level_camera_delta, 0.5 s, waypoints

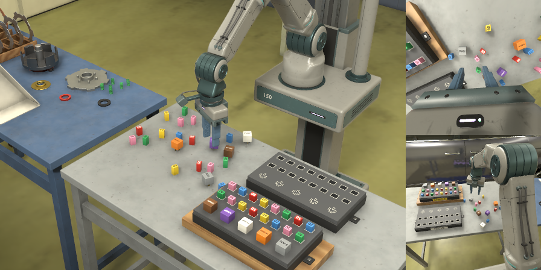R 24 971 1404, 1 100 0, -47 0 88, 43. Camera 1107, 0 57 82, 100 0 0

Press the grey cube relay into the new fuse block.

R493553459500508500500
